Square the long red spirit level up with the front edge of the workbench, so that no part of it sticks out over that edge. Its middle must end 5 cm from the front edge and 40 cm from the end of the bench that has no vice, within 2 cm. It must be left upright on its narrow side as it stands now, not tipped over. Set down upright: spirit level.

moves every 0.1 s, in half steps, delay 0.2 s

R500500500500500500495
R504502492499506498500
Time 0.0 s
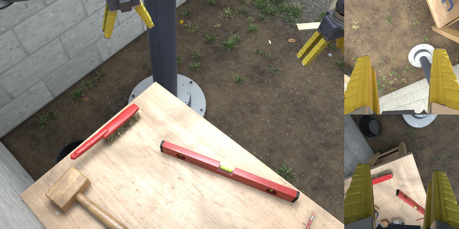C559 R461678435500600500595500531111e376632428 L612686410500600500405500469110e537597441

R509506482499514496490
R520514464498526492500
R531522446496542489494
R539528431498554486500
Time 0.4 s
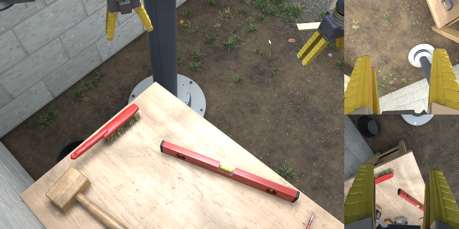C559 R462678432502600500597498525101e376633428 L611686410500600500405500469110e537597441

R544528425497558484494
R547530422498560482500e522560489
R546530420500562479494e524566490
R546530418502562479500e525566492
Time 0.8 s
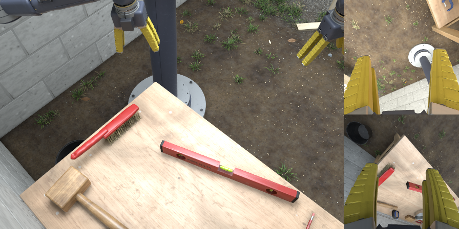C559 R469683420509600497599490493091e379641426 L611686410500600500405500469110e537597441

R546530420504562480494e527562493
R546530420506560479500e532564494
R546530420505560477494
R544530421507560477500
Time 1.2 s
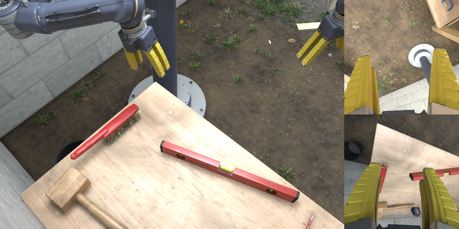C559 R479690402522597492582477447080e384654424 L611686410500600500405500469110e537597441

R546530420509560476494
R546530420511558476500
R546530420511558476493e549566503
R546530418513558475500
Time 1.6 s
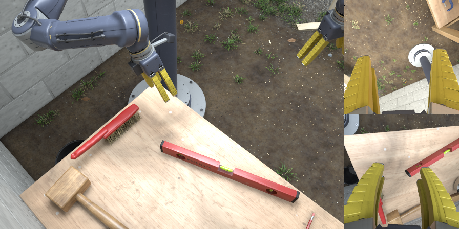C559 R489696386532594488548472417071e392666423 L611686410500600500405500469110e537597441

R546530420514558472500
R546530420516556472500
R548532420518556471500e560540504
R553538416521554472500e568530504
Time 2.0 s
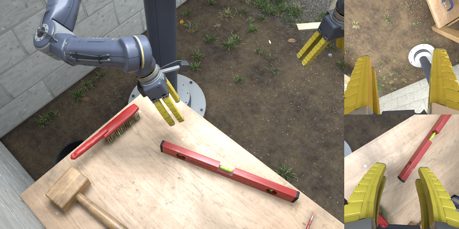C559 R497701372541590483512476404065e403678424 L612686410500600500405500469110e537597441

R558548417521550472500
R558556431516540478500
R557564448510528484500
R545556465501516491500
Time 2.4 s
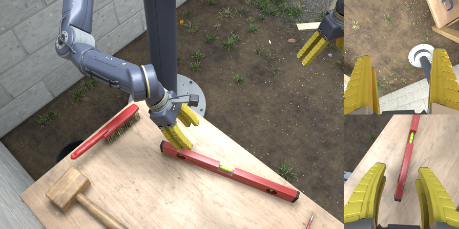C559 R509711353552583480469496405065e418684424 L611686410500600500405500469110e537597441

R531542480499506496500
R516522491
R508508498
hold
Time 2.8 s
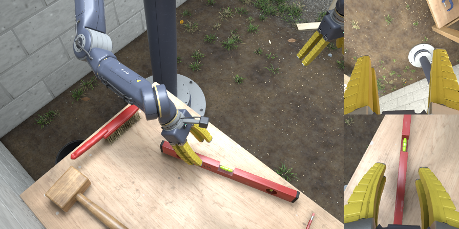C559 R516721347554581477460501408065e430688426 L612686410500600500405500469110e537597441

hold
R502502499
R505508496
R512518492
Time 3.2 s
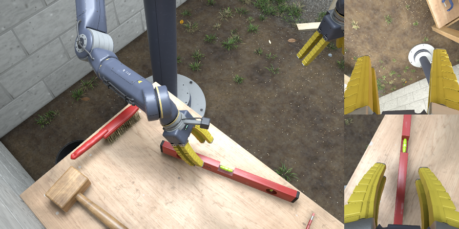C559 R517722347554581477460500408065e431688426 L612686410500600500405500469110e537597441

R523532486
R530546482
R534550481498500501500
R533548483498500501483
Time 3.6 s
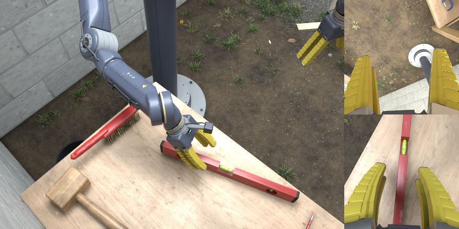C559 R520727345554581477461500408065e435688427 L611686410500600500405500469110e537597441

R527540487
R522534489
R514522491
R509514495
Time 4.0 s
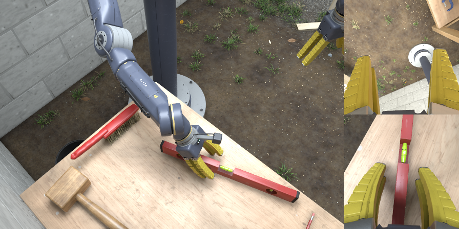C559 R527736342554581477461500408062e447685428 L612686410500600500405500469110e537597441

R504506499
hold
hold
R500500500500500500460
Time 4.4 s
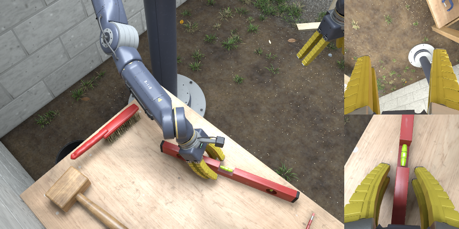C559 R528739341554581477461500408049e453683429 L611686410500600500405500469110e537597441

R500500500500500500460
R500500500500500500460
R500500500500500500460
R500500500500500500463
R500500500
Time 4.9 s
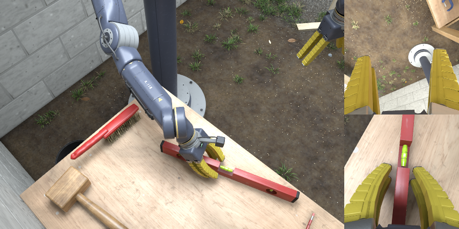C559 R528739341554581476461499408037e453683429 L612686410500600500405500469110e537597441

R500500500
R500492500
R500484500
R502474499
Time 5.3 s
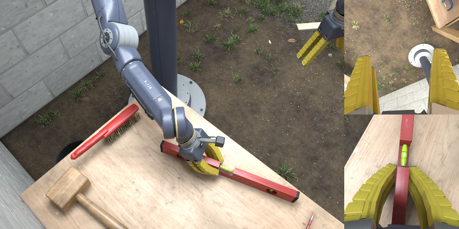C559 R528738341554581476461500408020e453683429 L611686410500600500405500469110e537597441

R502472499
R500480500
R497488499
hold
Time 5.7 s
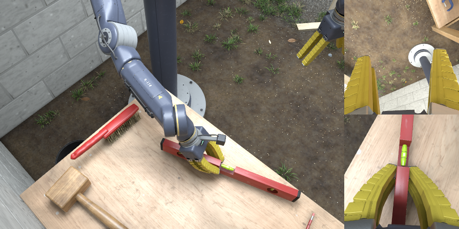C559 R529735341553581477461499408020e452682428 L612686410500600500405500469110e537597441

hold
R500498500499500498500
hold
R501498504499504498500
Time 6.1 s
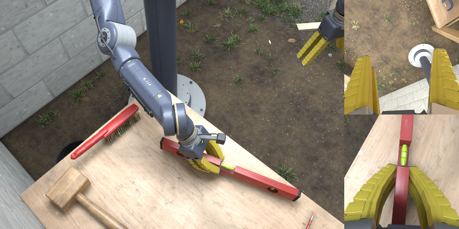C559 R528734341554581477461499408020e451682428 L612686410500600500405500469110e537597441

R504496511499508498500
R507498529499514498500
R515498548499520498500e445546507
R519498561499526498500e438536503
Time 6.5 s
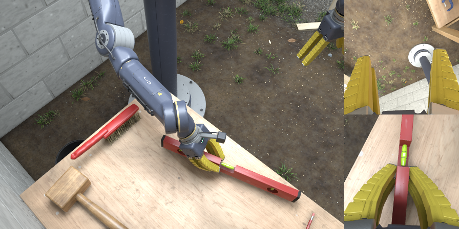C559 R529733342553581474457500410020e449684428 L612686410500600500405500469110e537597441

R520498565501528496500e445518499
R517502562501526496500e460510498
R515506554501524497500e474502498
R513510542501518497500e487498498
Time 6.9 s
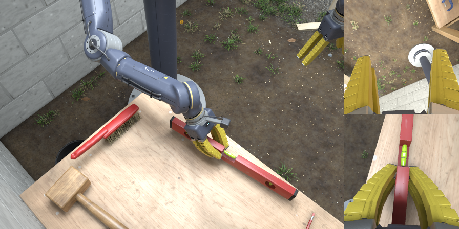C559 R533734354548580464441499419020e438692429 L612686410500600500405500469110e537597441

R508516527501512497500e496500499
R502518514e498500501
R502516506500502500500e499498498
R501508502e501494497
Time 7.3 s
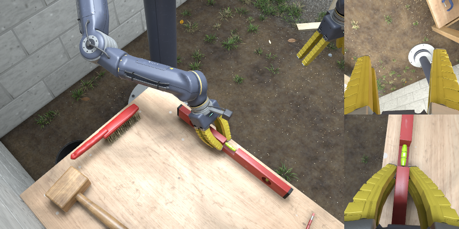C559 R535736362544580460432500426020e434692429 L612686410500600500405500469110e537597441

hold
hold
R500502500501500502530
hold
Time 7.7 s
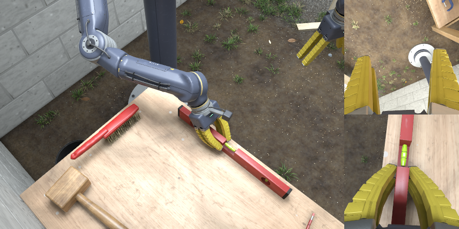C559 R535738362544580459431500427020e434692428 L611686410500600500405500469110e537597441

R500502500500500500500
hold
hold
hold
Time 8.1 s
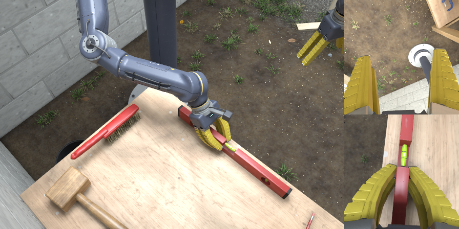C559 R535738362543580459431500427023e434692428 L611686410500600500405500469110e537597441

hold
hold
R498498501500500500511
R494488506e487484492
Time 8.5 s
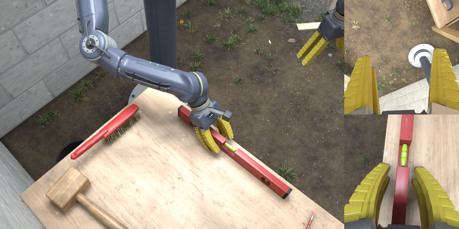C559 R535739362543580459431500427049e434692428 L611686410500600500405500469110e537597441

R485474513500500500517e472470484
R474452523e454462481
R465436534500500500521
R457420543
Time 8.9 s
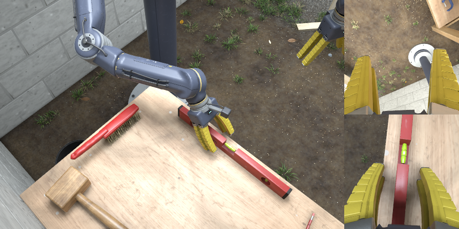C559 R533735364543580459431500427075e431689427 L612686410500600500405500469110e537597441

R455414550503500501522
R454412554
R457414558502498499511
R463422556
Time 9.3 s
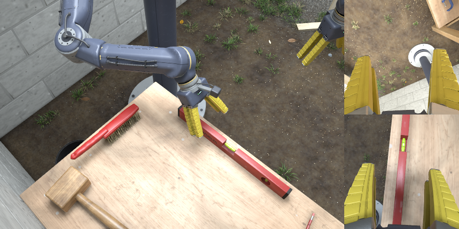C559 R524719373543580459431500428105e418681423 L611686410500600500405500469110e537597441

R469434548
R477450534
R484470524
R493486513
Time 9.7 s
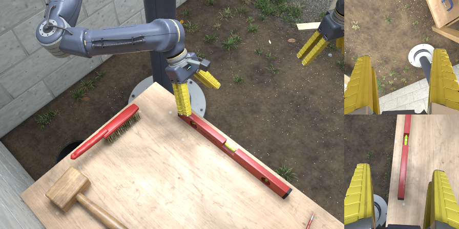C559 R517704384544580459432500427110e408672422 L612686410500600500405500469110e537597441

hold
hold
hold
hold
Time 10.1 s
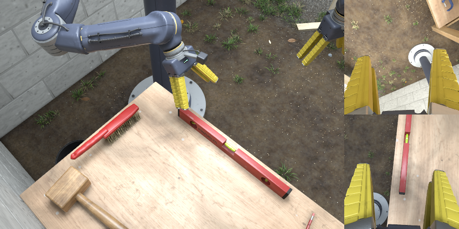C559 R515701386544580460432500427110e406669421 L611686410500600500405500469110e537597441

hold
hold
hold
hold
